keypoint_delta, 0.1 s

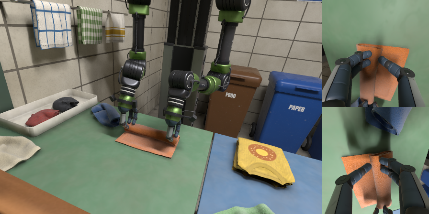R -106 422 695, 7 98 18, 36 -19 91, 18, tips 0 -17 145, 12 17 147, -12 18 146. L 82 424 623, 7 98 18, -35 19 -92, 15, tips 0 15 144, 12 -16 146, -12 -17 146. Base. Camera 1273, 4 43 90, 100 -8 0

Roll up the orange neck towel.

R510487527490499471487510464t500501500i500500500m500498500 L510487526493499482483510455t500493498i500507498m500509498 B500500500
